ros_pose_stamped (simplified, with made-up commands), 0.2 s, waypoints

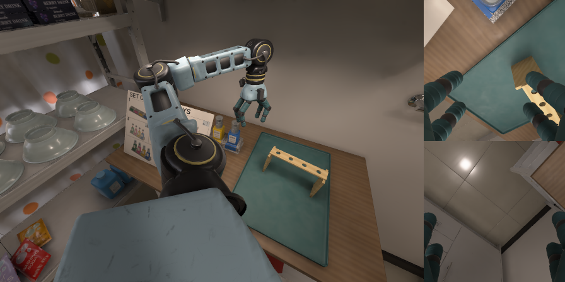R 536 -189 354, 0 0 -100, 0 100 0, 112, tips 19 -66 131, 19 66 131, -19 66 131, -19 -66 131. L 316 523 239, 1 -17 -99, 99 12 -1, 62, tips 19 39 131, 19 -39 131, -19 -39 131, -19 40 131. Base. Head 77 45. Camera 70 81 604, 15 69 -70, 98 -22 0
right_pose: {position: {x: 0.5360, y: -0.1892, z: 0.3542}, orientation: {x: 0.000, y: -1.000, z: 0.001, w: 0.002}}
right_gripper: {position: 0.1117}
right_thumb: {thumb_x: 0.0186, thumb_y: -0.0659, thumb_z: 0.1311}
right_index: {index_x: 0.0186, index_y: 0.0657, index_z: 0.1312}
right_middle: {middle_x: -0.0186, middle_y: 0.0657, middle_z: 0.1312}
right_ring: {ring_x: -0.0186, ring_y: -0.0657, ring_z: 0.1312}
left_pose: {position: {x: 0.3160, y: 0.5228, z: 0.2389}, orientation: {x: 0.659, y: 0.747, z: -0.060, w: 0.059}}
left_gripper: {position: 0.0619}
left_thumb: {thumb_x: 0.0188, thumb_y: 0.0388, thumb_z: 0.1307}
left_index: {index_x: 0.0186, index_y: -0.0393, index_z: 0.1312}
left_middle: {middle_x: -0.0186, middle_y: -0.0392, middle_z: 0.1311}
left_ring: {ring_x: -0.0186, ring_y: 0.0398, ring_z: 0.1308}
base: {forward: 0.0000, left: 0.0000, turn_left: 0.000}
head: {pan: 1.352, tilt: 0.780}

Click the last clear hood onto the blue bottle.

right_pose: {position: {x: 0.5364, y: -0.1887, z: 0.3540}, orientation: {x: 0.000, y: -1.000, z: 0.000, w: 0.001}}
right_thumb: {thumb_x: 0.0186, thumb_y: -0.0658, thumb_z: 0.1312}
left_pose: {position: {x: 0.3235, y: 0.4822, z: 0.2376}, orientation: {x: 0.661, y: 0.750, z: -0.013, w: 0.010}}
left_gripper: {position: 0.0618}
left_thumb: {thumb_x: 0.0188, thumb_y: 0.0395, thumb_z: 0.1306}
left_index: {index_x: 0.0186, index_y: -0.0390, index_z: 0.1312}
left_ring: {ring_x: -0.0186, ring_y: 0.0394, ring_z: 0.1308}
base: {forward: 0.0002, left: -0.0002, turn_left: 0.000}
